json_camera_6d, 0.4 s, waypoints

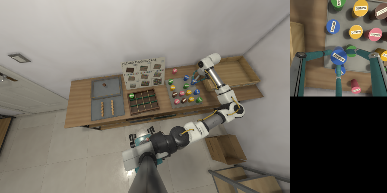R 489 -151 991, 1 39 92, -97 -21 10, 43, tips 0 -28 198, 24 15 199, -25 14 199. Base. Camera 980, -1 -39 -92
{"arm": {"position": [0.489, -0.151, 0.991], "rotation": [-0.238, 0.895, -0.378, -0.971, -0.214, 0.105], "gripper": 0.043, "thumb": [0.000, -0.028, 0.198], "index": [0.024, 0.015, 0.199], "middle": [-0.025, 0.014, 0.199]}, "base": [0.000, 0.000, 0.000]}

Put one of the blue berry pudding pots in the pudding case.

{"arm": {"position": [0.341, -0.125, 0.974], "rotation": [-0.109, 0.912, -0.396, -0.994, -0.099, 0.046], "gripper": 0.029, "thumb": [0.000, -0.019, 0.197], "index": [0.014, 0.008, 0.196], "middle": [-0.014, 0.008, 0.196]}, "base": [0.000, 0.000, 0.000]}
